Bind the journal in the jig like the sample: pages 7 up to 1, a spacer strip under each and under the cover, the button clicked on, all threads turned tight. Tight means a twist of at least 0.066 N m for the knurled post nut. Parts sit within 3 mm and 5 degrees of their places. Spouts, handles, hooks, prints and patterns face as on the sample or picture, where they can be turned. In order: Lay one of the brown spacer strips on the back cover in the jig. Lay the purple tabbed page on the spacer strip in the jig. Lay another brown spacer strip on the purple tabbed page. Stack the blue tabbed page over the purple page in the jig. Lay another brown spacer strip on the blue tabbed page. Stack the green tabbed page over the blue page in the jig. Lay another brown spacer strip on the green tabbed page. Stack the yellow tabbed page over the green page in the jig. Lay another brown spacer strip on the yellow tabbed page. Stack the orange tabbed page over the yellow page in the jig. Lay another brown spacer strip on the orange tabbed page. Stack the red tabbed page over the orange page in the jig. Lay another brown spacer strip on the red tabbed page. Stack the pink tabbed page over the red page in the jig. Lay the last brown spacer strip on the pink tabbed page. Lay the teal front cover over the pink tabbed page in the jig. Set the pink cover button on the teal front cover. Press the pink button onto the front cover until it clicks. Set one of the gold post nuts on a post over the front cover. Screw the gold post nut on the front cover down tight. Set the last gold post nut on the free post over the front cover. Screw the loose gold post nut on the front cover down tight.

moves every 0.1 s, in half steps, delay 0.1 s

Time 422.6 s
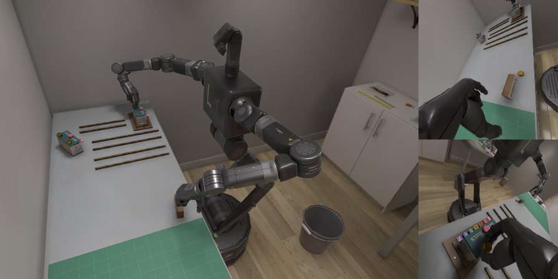C536 R395713629500600499574500433017t515530624i524560625m506563625r490543556l478542551e448653649 L493704425500600500589500454052t515499624i515407625m506456574r491460566l479461560e586632418

hold
hold
R497498501
hold
R496498503
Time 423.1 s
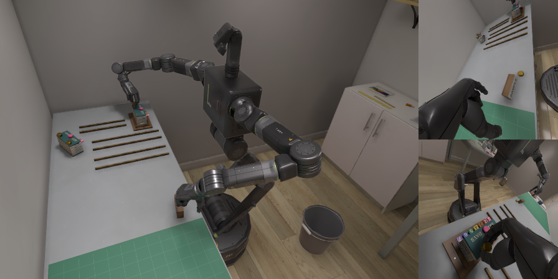C536 R395713629500600499574500433017t515530624i524560625m506563625r490543556l478542551e448653649 L493704425500600500589500454052t515499624i515407625m506456574r491460566l479461560e586632418

hold
R499502502
R500506500e496496498
R500510500
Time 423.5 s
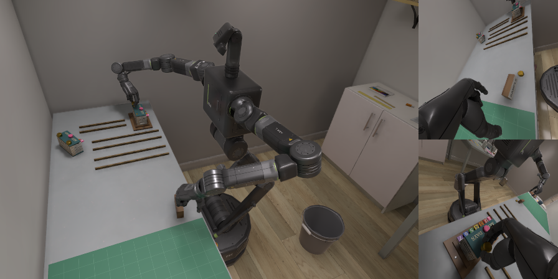C536 R395713630500600499574500433017t515530624i524560625m506563625r490543556l478542551e447653649 L493704425500600500589500454052t515499624i515407625m506456574r491460566l479461560e586632418

R500510500
R500510500
hold
R500502500
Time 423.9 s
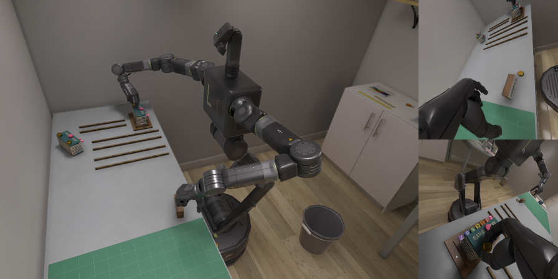C536 R395715630500600499574500433017t515530624i524560625m506563625r490543556l478542551e447653648 L493704425500600500589500454052t515499624i515407625m506456574r491460566l479461560e586632418

hold
hold
hold
hold
R499498497502516501500
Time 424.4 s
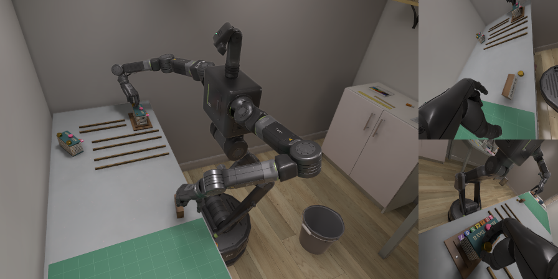C536 R395716630500600499574500433017t515530624i524560625m506563625r490543556l478542551e447653648 L493704425500600500589500454052t515499624i515407625m506456574r491460566l479461560e586632418

R499498497502538501500t501511497i498494498m500492497
R501498498500572500500
R503498499500598500500i498495498m500493497
R503498499500612500500
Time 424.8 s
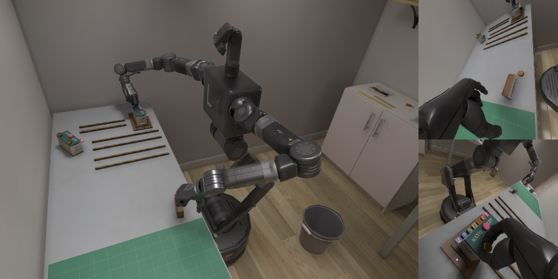C536 R395716629500600500547500412017t515530624i523560625m506563625r490543556l478542551e455651656 L493704425500600500589500454052t515499624i515407625m506456574r491460566l479461560e586632418

R503498499500618500500t502511497
R503498499500620500500
R500498500500616500500
R500500500499600502500
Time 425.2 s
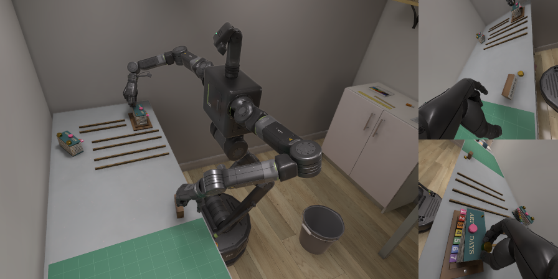C536 R395716629501600501468501405017t515530624i523560625m506563625r490543556l478542551e472642668 L493704425500600500589500454052t515499624i515407625m506456574r491460566l479461560e586632418

R500500500499580502500e545472521
R500500500500568500500t501510498i500495499
R500502500500564500500
R500502500500560500500
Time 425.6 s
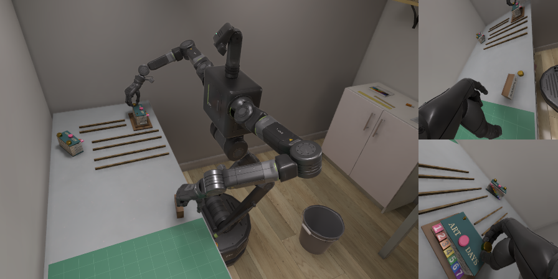C536 R395715629500600500423500437017t515530624i523561625m506563625r490543556l478542551e479637671 L493704425500600500589500454052t515499624i515407625m506456574r491460566l479461560e586632418

R500502500500558500500
R500502500501556498500
R500502500501560498500
R500502500501566498500
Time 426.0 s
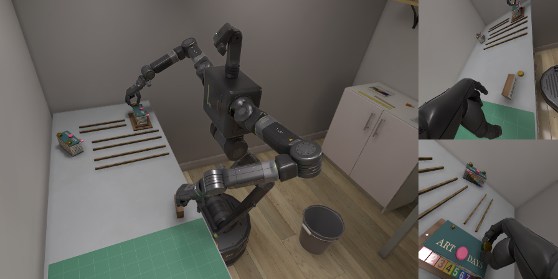C536 R395715629500600500404500472017t515530624i524560625m506563625r490543556l478542551e480635671 L493704425500600500589500454052t515499624i515407625m506456574r491460566l479461560e586632418

R498502499501574498500
R498502499503580499500
R498502499503596499500
R498502499500610500500
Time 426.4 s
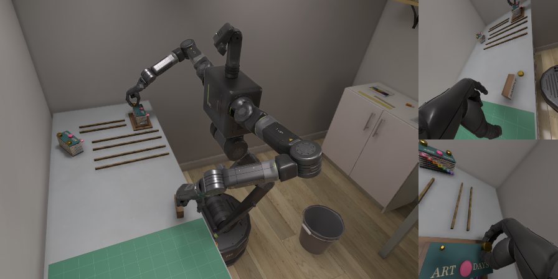C536 R394715629500600500403500523017t515530624i524560625m506563625r490543556l478542551e474640669 L493704425500600500589500454052t515499624i515407625m506456574r491460566l479461560e586632418

R498502499500620500500
R498502499501620498500e419556451
R498502499502618496500
R500500500502608496500t500510497
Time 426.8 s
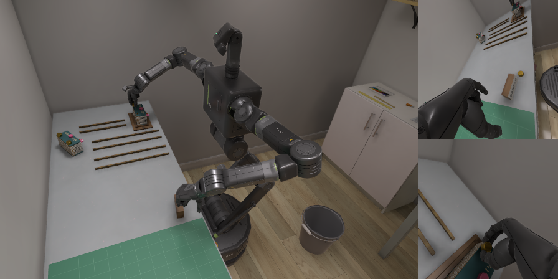C536 R394715629499600499450500587017t515530624i524560625m506563625r490543556l478542551e460651660 L493704425500600500589500454052t515499624i515407625m506456574r491460566l479461560e586632418

R501500498502586496500
R501500498501558498500t500507498i499497499m500496499
R503500499501528498500t500502500i500499500m500499500
Rt500499500i500501500m500501500
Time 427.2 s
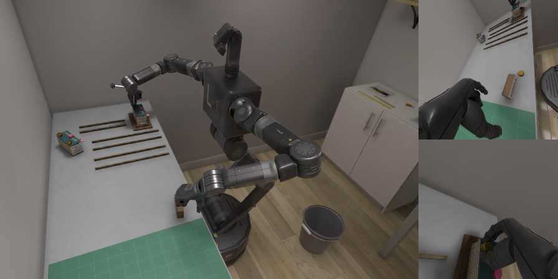C536 R394716629500600500502500600017t515529624i524560625m506563625r490543556l478542551e452656653 L493704425500600500589500454052t515499624i515407625m506456574r491460566l479461560e586632418

Rt500499500i500501500m500501500
R501500498500500500500t500498500i500502500m500502500
Rt500498500i500502500m500503500
Rt500495500i500507500m500504500r500499502l500499501
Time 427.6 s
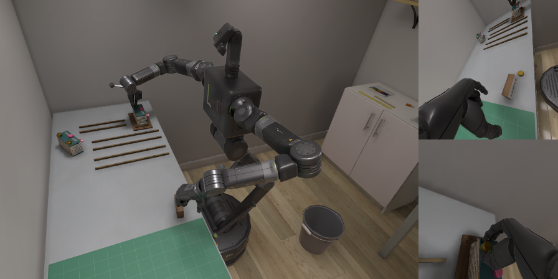C536 R394716629500600500503500600022t515527625i524563626m507565625r490543556l478542551e452656653 L493704425500600500589500454052t515499624i515407625m506456574r491460566l479461560e586632418

Rt500497500r500498504l500499504
Rm500502500r500496505l500499503
Rr500499506l501499505
R499498502500496500500t500501500r500500504l500500503
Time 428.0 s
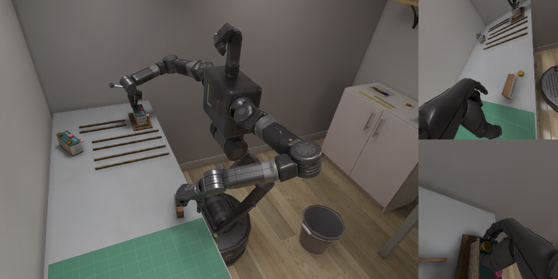C536 R394716629500600500503500600030t515524625i524569626m507569625r490540560l478540554e452656653 L493704425500600500589500454052t515499624i515407625m506456574r491460566l479461560e586632418

R501490503498480499500r500501503l500500503
R504486502498458499500r500500502
R504488502499428502500r500500502
R502496501499402502500l501500501
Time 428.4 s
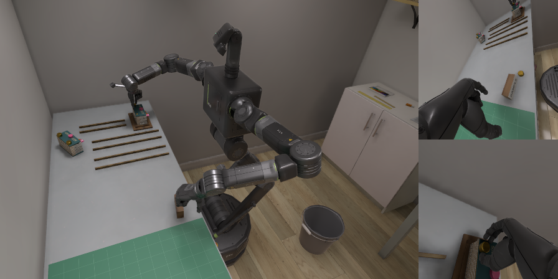C536 R394714629500600500483500599030t515525625i524569626m507569625r490541564l478540558e457652658 L493704425500600500589500454052t515499624i515407625m506456574r491460566l479461560e586632418

R502498501500386500500r500500501
R500498500500384500500
R500498500499382502500l500499501
R498498499499384502500
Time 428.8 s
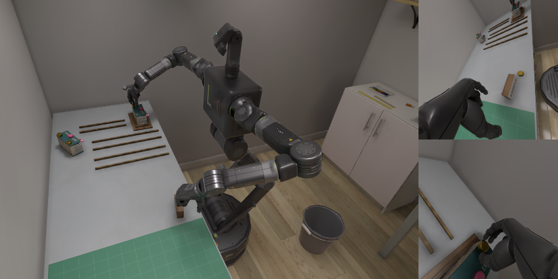C536 R395714629501600500419500559030t515525625i524569626m507569625r490541566l479540559e472642668 L493704425500600500589500454052t515499624i515407625m506456574r491460566l479461560e586632418

R500500500497398501500
R498500499498412499500
R498500499498422499500
R496498500499432502500
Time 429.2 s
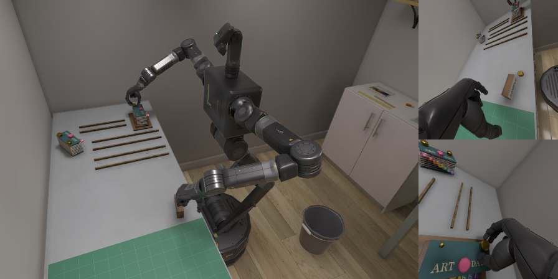C536 R395714629501600500400501494030t515525625i524569626m507569625r490541566l478539559e480635671 L493704425500600500589500454052t515499624i515407625m506456574r491460566l479461560e586632418

R496496500499440502500
R497498501499442502500
R498500499500442500500
R498500499500438500500
